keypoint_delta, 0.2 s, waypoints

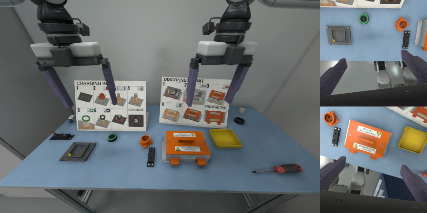R 163 182 302, 0 100 0, 99 0 14, 128. L -221 185 295, 0 100 0, 99 0 14, 128. Base. Camera 1344, 0 57 82, 100 0 0

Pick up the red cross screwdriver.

R501500501499500499499501499 L501500501500500500500500500 B509500470
